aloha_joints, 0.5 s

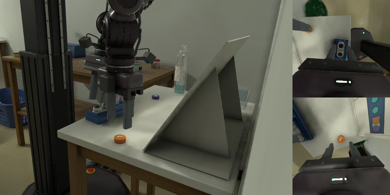R joints 64 33 -121 84 -43 -17 -116, 385 -185 62, 1 0 -100, 97 -25 0, 51. L joints 51 2 -115 80 -41 -28 -117, 253 -112 72, -2 -25 -97, -100 9 0, 34. Torso joints 930. Base. Camera 691 -599 289, -47 83 -31, 86 51 5
[0.890, 0.043, -2.000, 1.396, -0.722, -0.497, -2.048, 0.31, 1.124, 0.569, -2.107, 1.458, -0.748, -0.298, -2.023, 0.46, 0.930, 0.000, 0.000, 0.000]

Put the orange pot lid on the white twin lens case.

[0.976, 0.590, -2.068, 1.776, -0.262, -0.172, -2.401, 0.43, 1.124, 0.571, -2.107, 1.459, -0.746, -0.298, -2.024, 0.46, 0.930, 0.000, 0.000, 0.000]
